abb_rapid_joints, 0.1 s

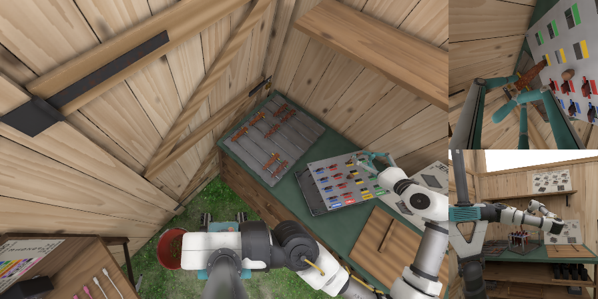R joints 119 132 -92 114 -81 68 22, 348 -587 282, 77 3 -64, -49 68 -55, 44, tips 0 -20 200, -38 -22 122, -18 12 200. Torso joints 391. Base. Camera 47 -13 1033, 42 0 -91, -1 -100 -1
MoveAbsJ [118.8,132.4,-91.7,113.9,-81.4,67.5,21.6], vmax, fine, tool0;
g_MoveTo 44.1;
Set_thumb [0.0,-19.8,199.9];
Set_index [-37.8,-22.3,121.8];
Set_middle [-18.2,11.9,199.9];
Set_torso [390.8];
Set_base [0.0,0.0,0.0];

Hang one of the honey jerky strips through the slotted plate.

MoveAbsJ [118.4,131.1,-92.8,112.4,-82.2,68.6,21.9], vmax, fine, tool0;
g_MoveTo 29.1;
Set_thumb [0.0,-17.0,199.1];
Set_index [-37.6,-22.3,121.6];
Set_middle [-14.6,8.5,198.9];
Set_base [0.0,0.1,0.0];
